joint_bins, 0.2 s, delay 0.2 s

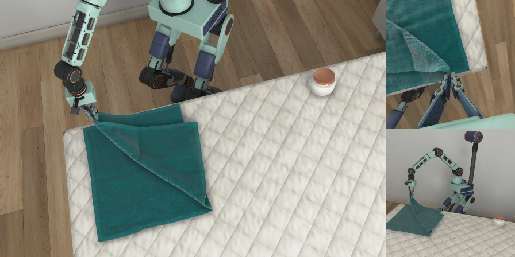R joints 5 47 2 83 -1 50 -46, 608 -35 757, 1 0 -100, 69 -72 0, 4. Torso joints 235. Camera 1014 790 2039, -37 -31 -88, -52 85 -8

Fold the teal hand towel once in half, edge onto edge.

131 143 128 119 127 123 124 0 128
